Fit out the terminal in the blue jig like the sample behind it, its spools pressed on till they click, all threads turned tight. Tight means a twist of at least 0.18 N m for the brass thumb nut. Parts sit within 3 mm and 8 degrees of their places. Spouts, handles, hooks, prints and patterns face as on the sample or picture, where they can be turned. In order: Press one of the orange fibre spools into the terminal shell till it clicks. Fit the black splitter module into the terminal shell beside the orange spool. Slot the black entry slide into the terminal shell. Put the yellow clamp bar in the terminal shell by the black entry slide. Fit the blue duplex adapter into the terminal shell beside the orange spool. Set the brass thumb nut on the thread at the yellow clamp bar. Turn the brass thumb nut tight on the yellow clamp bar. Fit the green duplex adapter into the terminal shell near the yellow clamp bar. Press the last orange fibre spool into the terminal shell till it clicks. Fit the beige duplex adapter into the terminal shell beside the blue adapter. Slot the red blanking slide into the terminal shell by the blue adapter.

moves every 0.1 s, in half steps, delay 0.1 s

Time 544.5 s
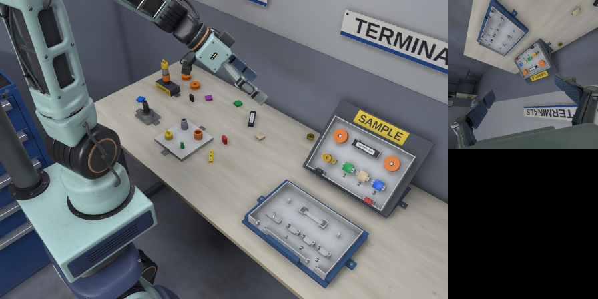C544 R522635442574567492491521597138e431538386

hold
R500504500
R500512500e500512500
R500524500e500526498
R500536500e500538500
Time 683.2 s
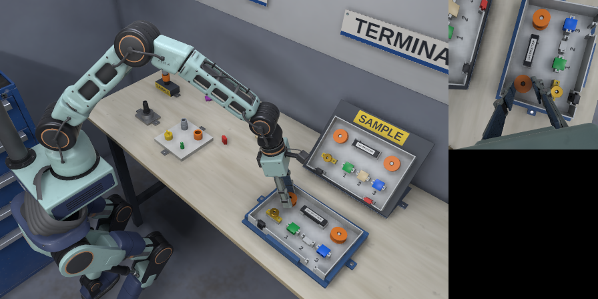C544 R546717425530595491473500404042e450609452

R500506500
hold
hold
R500510500
R500516500
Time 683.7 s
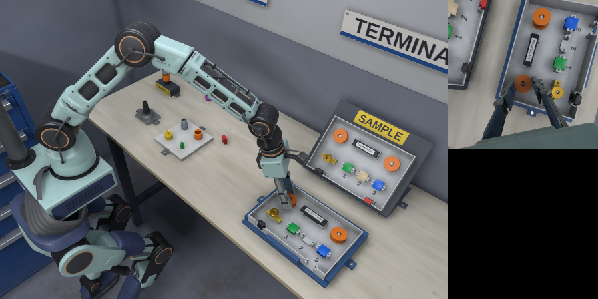C544 R546718424530595491473500404042e451609452

R500522500
R500526500
R500532500
R500536500
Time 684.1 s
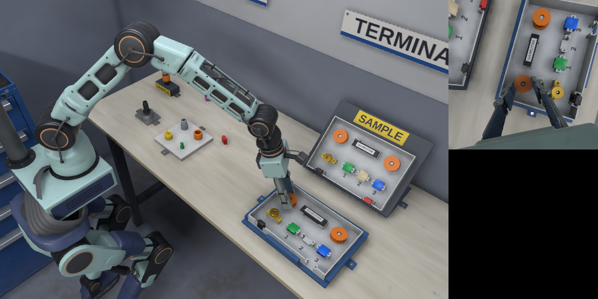C544 R546718425531595491473500404042e451609452

hold
R500536500
hold
R500534500
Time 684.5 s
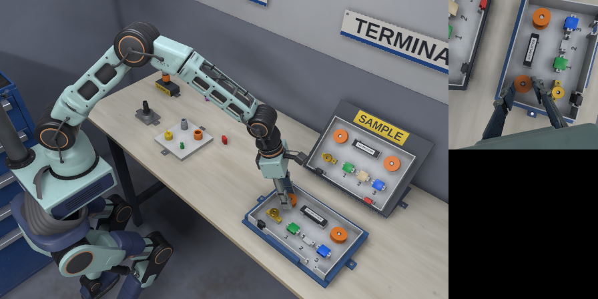C544 R546718425532594491473500404042e451609452

R500532500
R500524500
R500516500
R500508500
R500502500
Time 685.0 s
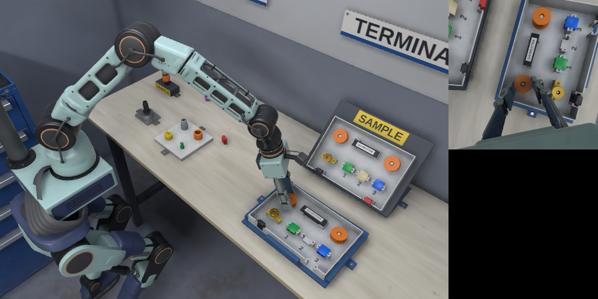C544 R546718425531595491473500404042e451609452

R500496500
R500494500
hold
R500494500
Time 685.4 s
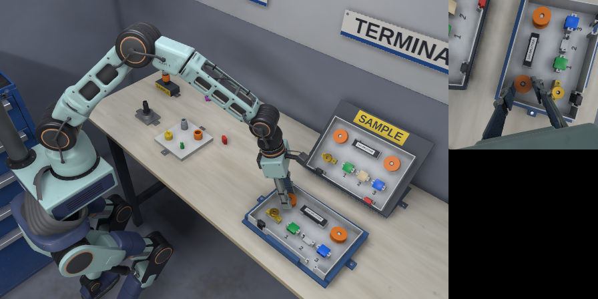C544 R546718425530595492473500404042e451610451

R500496500500500500500
hold
hold
hold
R500502498
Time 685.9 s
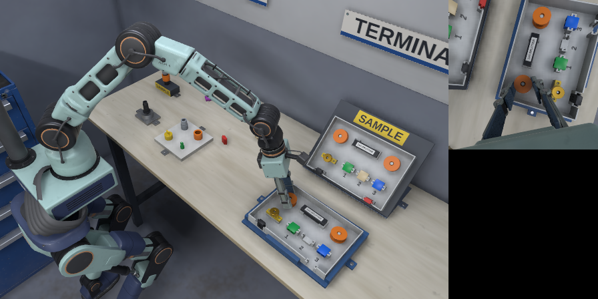C544 R546718425529595492473500404042e451609451

R500504498500500500510
R500502500500500500509
hold
hold
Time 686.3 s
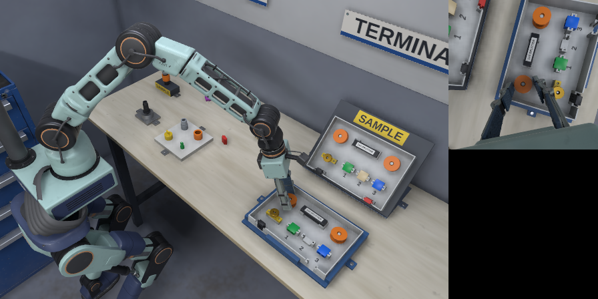C544 R546718424530595492473500404051e451610451

R498500500
R498488500
R498472502500502500491
R497448517500510500500
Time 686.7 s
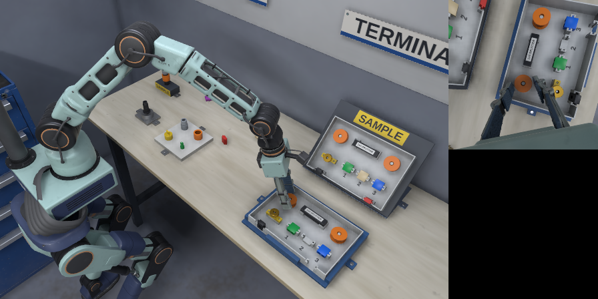C544 R546716425529595492473500404049e450609451

R493436538500516500500
R486450570498522500500
R482476591498524502500
R481494601498526500500
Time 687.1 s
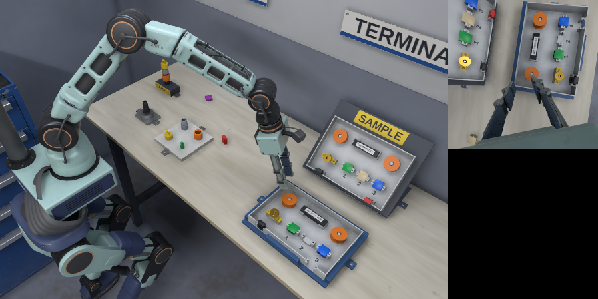C544 R544705436528595488461500408042e445604459

R480498603498526500500
R478502603500526500500
R480502603500526500500
R478500603498526500500
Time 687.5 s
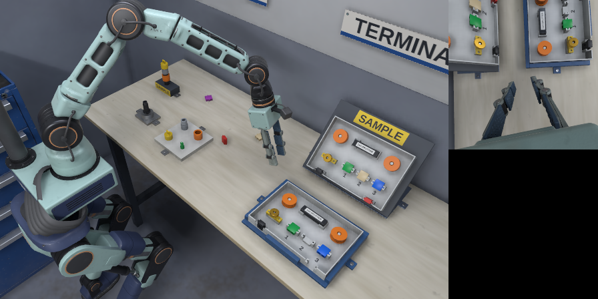C544 R539705458525595482443500418042e441604474

R480500605498526498500
R480502603500526498500
R479502601500524498500
R479506601497524496500
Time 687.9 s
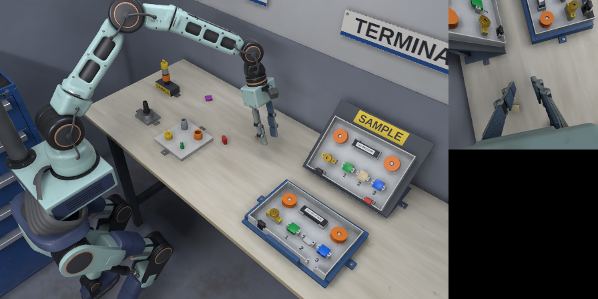C544 R534705481522595476428499430042e437608488

R480514595497524496500
R486528572498522498500
R492542546500516498500
R496540523500510498500
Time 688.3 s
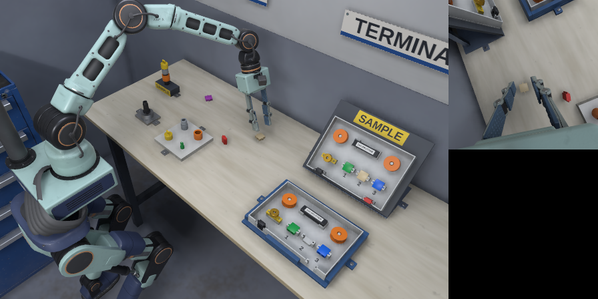C544 R531709499520594471418500443042e435615500

R499524504
R500512498
hold
hold
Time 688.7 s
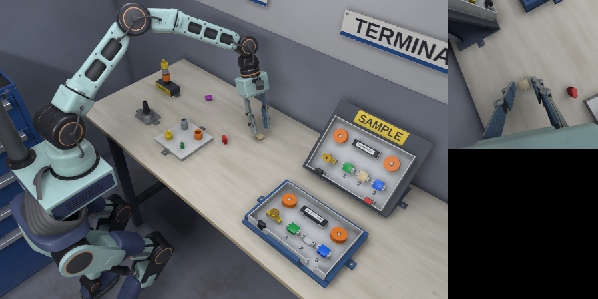C544 R530714500520593470416500446042e436619503

hold
R500500500
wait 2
R502512500500496500500
R502524502500492500500
R502530500500492500500
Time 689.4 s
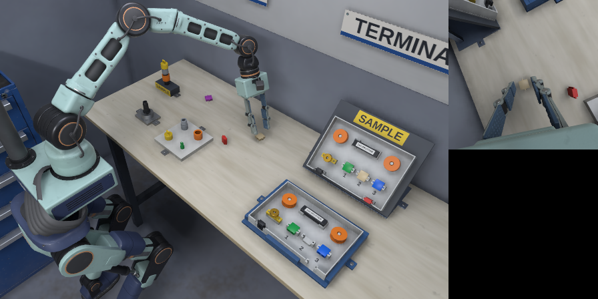C544 R530715500520593470417500445042e436619503

R500526500
R500520500
R500512500
R500506500
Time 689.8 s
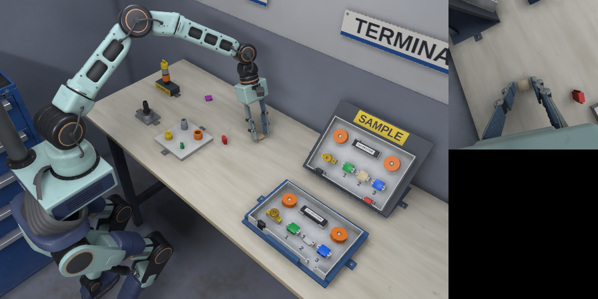C544 R531720501521593471419500442042e437620504

hold
hold
R500500500500500500460
R500500500500500500460
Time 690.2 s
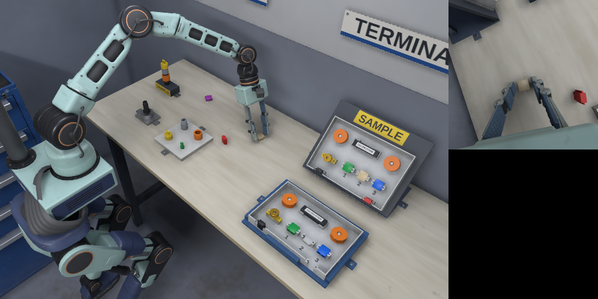C544 R531721501521593471419500442042e437621504

R500500500500500500460
R500500500500500500464
hold
hold
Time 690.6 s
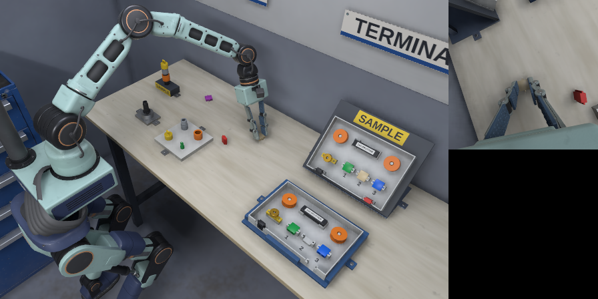C544 R531721501521593471419500442026e437621504

hold
hold
R500484500
R502466498
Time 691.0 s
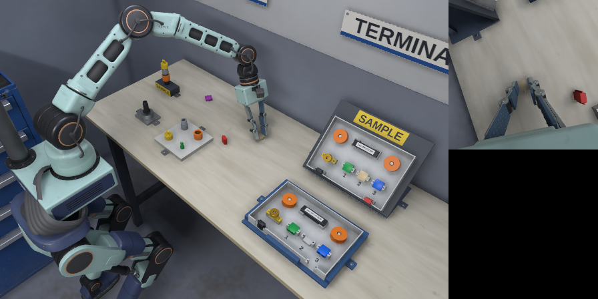C544 R531721501521593471419500442026e437621504

R504442487500498500500
R507428470
R512436443500496502500
R517460416500496502500
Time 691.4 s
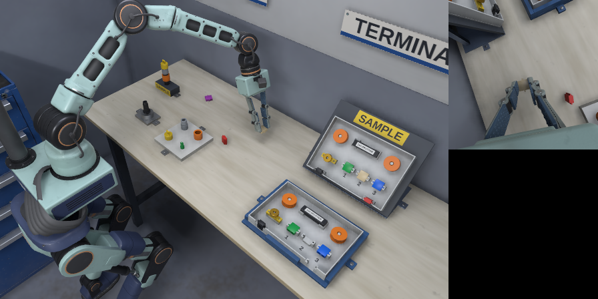C544 R532708496522593471420501441026e435615501

R523484398500496500500
R523494398500496500500
R523500398500496500500
R522502397
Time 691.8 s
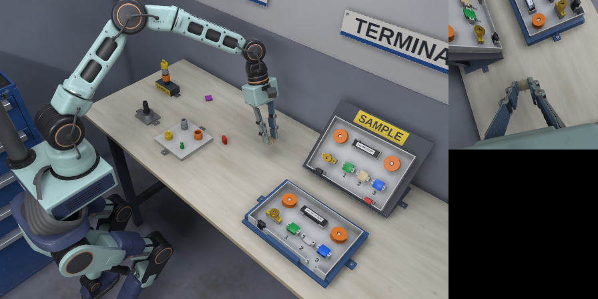C544 R537704474522594472422500438026e438610491

R523500398500496498500
R523498398
R520500397500496500500
R522500395500496500500
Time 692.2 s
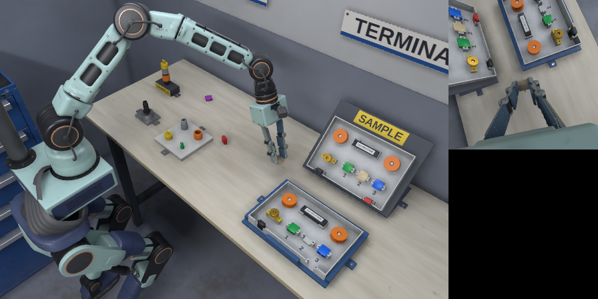C544 R542704452523594473423501436026e443609481

R523500398498496500500
R523500398498496500500
R524502396500496498500
R524500396500496498500
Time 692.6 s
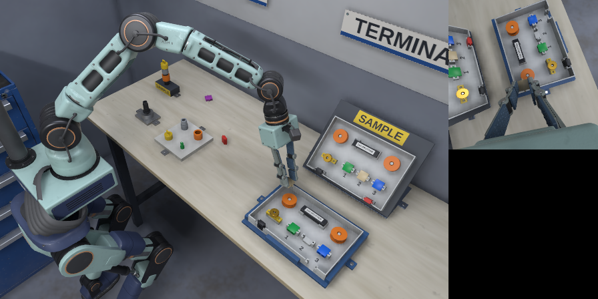C544 R547705429523594473425500434026e449610469

R523498398500496498500
R523500398500496500500
R522502397500496500500
R521510401500496498500
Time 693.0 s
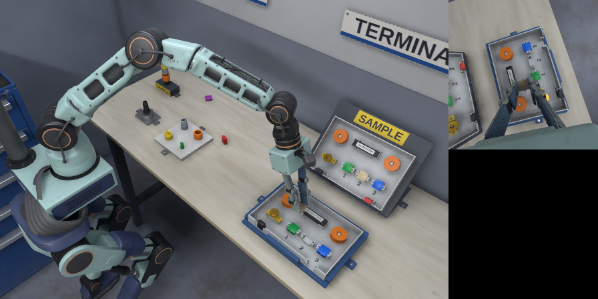C544 R552704406524594474427500431026e455615456

R517524424
R511536449500498498500
R506534477
R503526491
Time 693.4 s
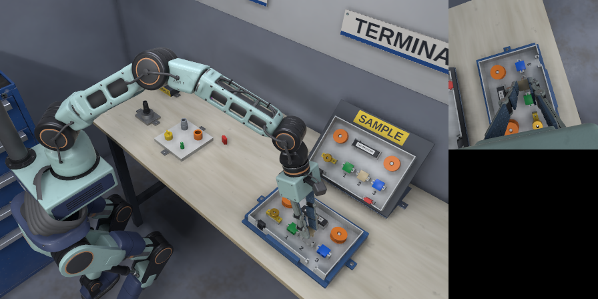C544 R555710391525594475429500430026e460621445

R500512502
hold
hold
hold
hold
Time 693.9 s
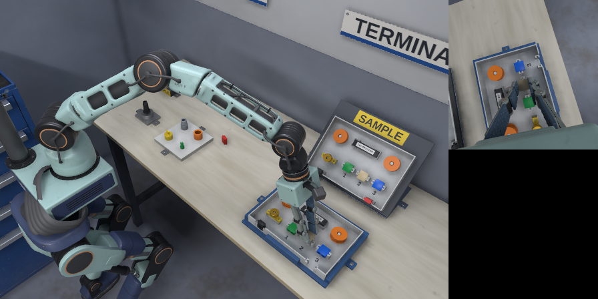C544 R555713391525593475429501430026e461623444

R500504500500498500500
R502506498
R501508496
R502510498
R502512500
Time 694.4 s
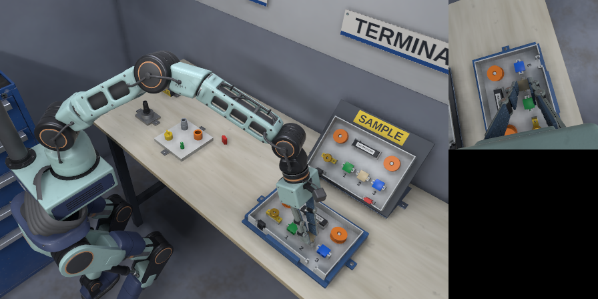C544 R555714391526593475429501429026e461623444

R500514500
R500518500
R500520500
R500516500
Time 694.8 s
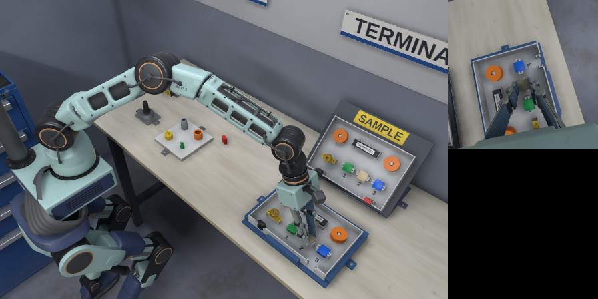C544 R555716391526593475429501429026e461624444

hold
hold
R500508500
R500502500500500502510
R500502500500500502508
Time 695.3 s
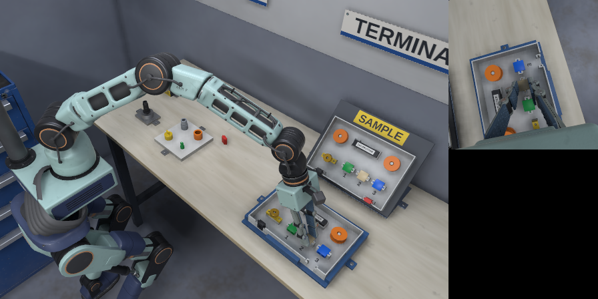C544 R555716391526593475429501429026e462624444

hold
hold
R500496500
R500484500
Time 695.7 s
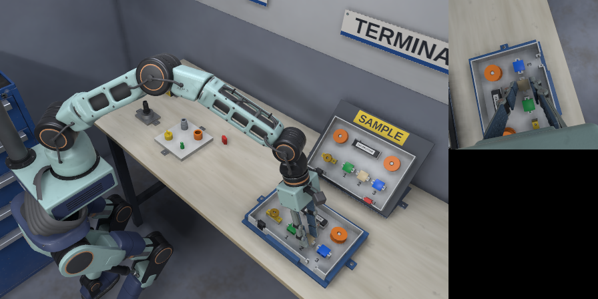C544 R555717391525594475429500429034e462625443

R498468502500500500494
R487452521
R477442543500504500500
R462458570500506500500
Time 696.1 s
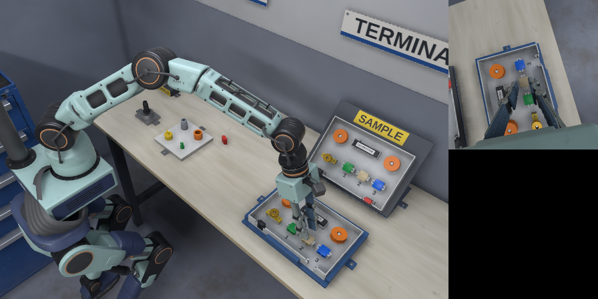C544 R554709393525594475429500430028e460621445

R452482586500508500500e460450570
R450496594500508502500
R450498594500506502500
R449500592500506502500
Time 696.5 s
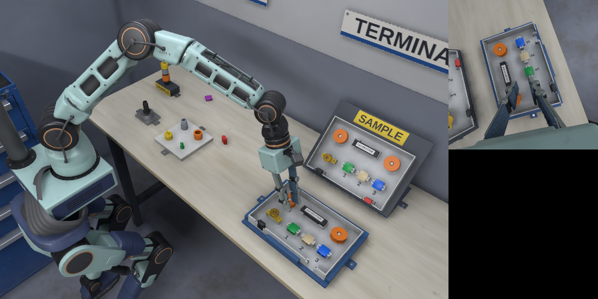C544 R544704412524593474425501433028e451610459

R448502595502508502500
R449502592502508502500
R449500592501506504500
R450500596500506502500
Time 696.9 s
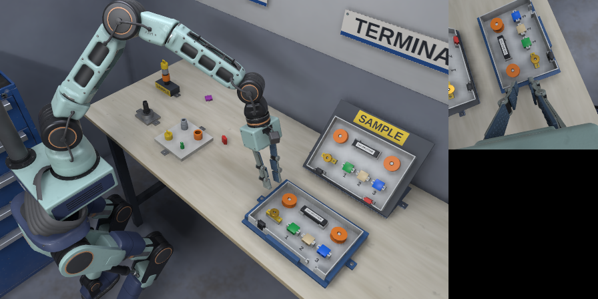C544 R532705433523594474422501437028e440603471

R450500596500506502500
R449500592500508502500
R450500594500508502500
R448502595500506502500
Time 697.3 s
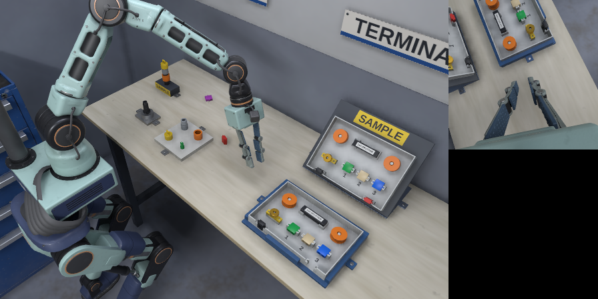C544 R521704454521594472419501441028e430599481

R447500593500506502500
R449500592500508502500
R450502596502508502500
R450502594500506502500
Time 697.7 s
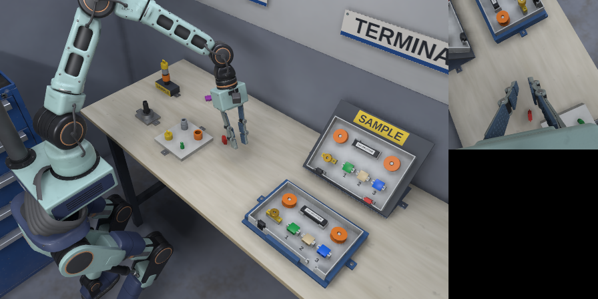C544 R509704474519594472416500446028e420597489

R452504586500506502500
R460514574500506502500
R470522558
R484526533
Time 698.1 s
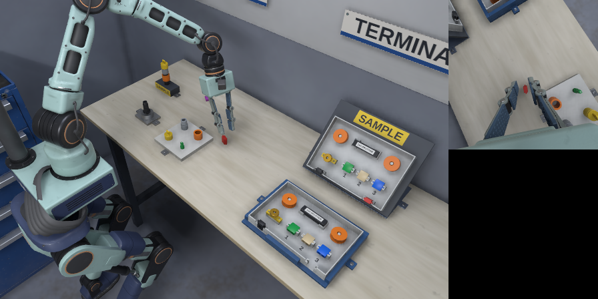C544 R500706492517594471414500450028e413598495

R494522511502502500500
R500514500
hold
hold
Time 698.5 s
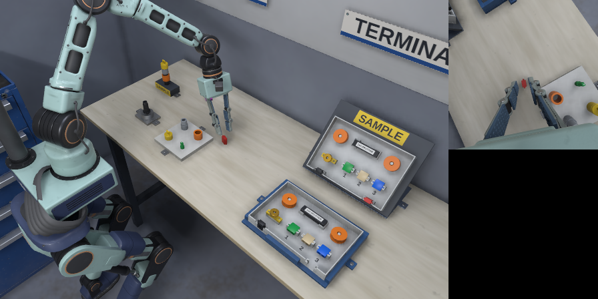C544 R498710495517594471413500451028e413600498

hold
hold
R502512500500504500500
R502524500500508500500
R502528500
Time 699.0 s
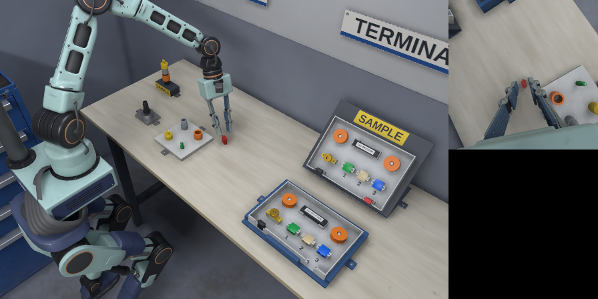C544 R499712495516594471412500452028e413600499

R500528500500502500500
R500520500
R500512500
R500506500
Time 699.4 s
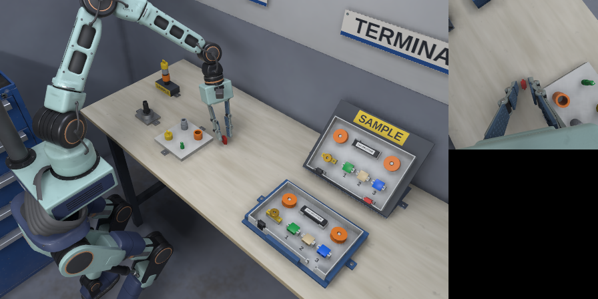C544 R499717495515594470411500454028e416603501

R500502500
hold
R500498500500500500472
hold
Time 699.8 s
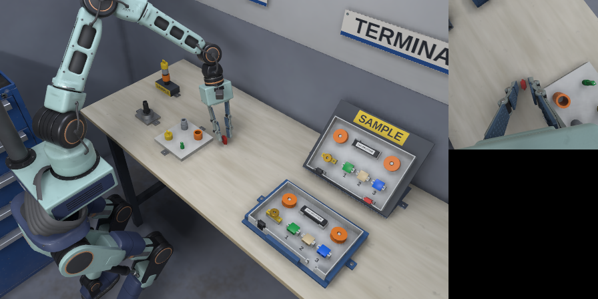C544 R499718495515594471411500454028e416603502

hold
hold
hold
hold
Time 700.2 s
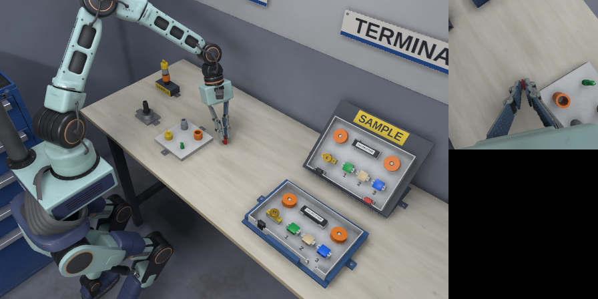C544 R499717495515594470411500454011e416603502

hold
hold
R500486500
R502470498
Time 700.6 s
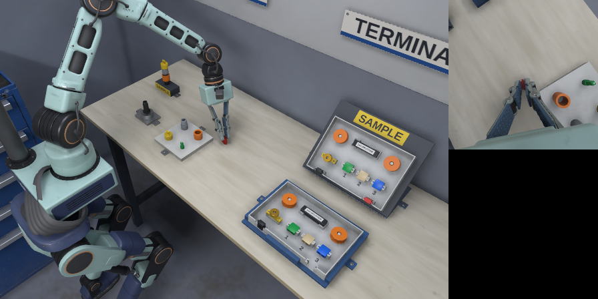C544 R499717495515594470411500454010e416603502

R504444489500498500500
R512426476500496500500
R523436449500494502500
R535458423500494502500
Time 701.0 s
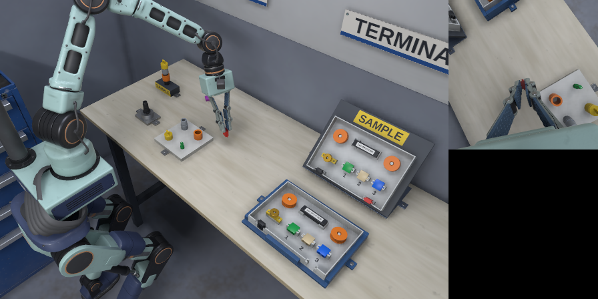C544 R501704491516594471412500452010e413598496

R540480407500494500500
R542492403500494498500
R544500403500494500500
R546502402498494500500
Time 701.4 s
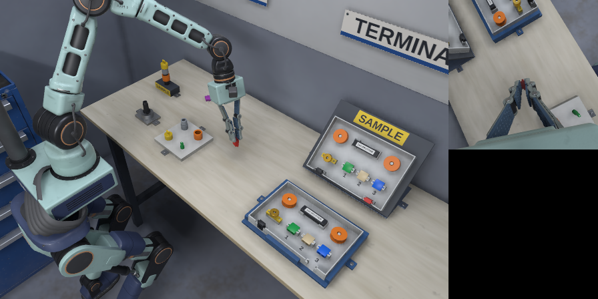C544 R509700471517595472415500448010e418595488

R544502405498494498500
R542500405500492498500
R544498405500492498500
R544500405500494500500
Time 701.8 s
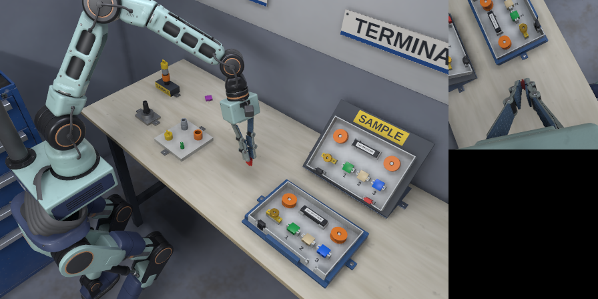C544 R519700449518594473418500443010e426597480

R544500405500494500500
R544500403500494498500
R542498405500494498500
R544498403500492498500
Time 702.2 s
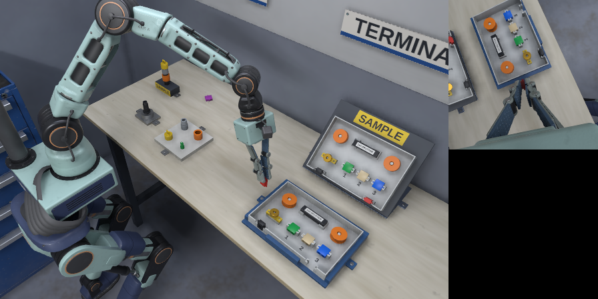C544 R529701428519595474420500440010e436600471

R544500403500494498500
R544500403500494498500
R544500405500494498500
R544500405500494498500
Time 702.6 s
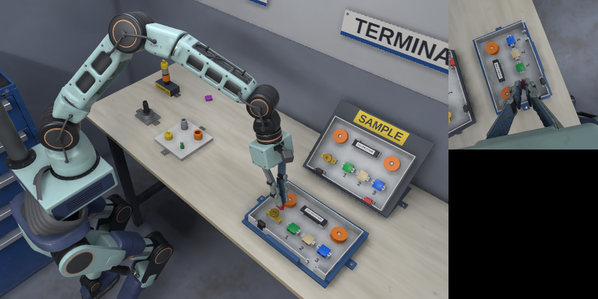C544 R539700407521595475423500436010e446606459

R542500405500492498500
R543500401498492498500
R544504403498494498500
R541510409500494498500
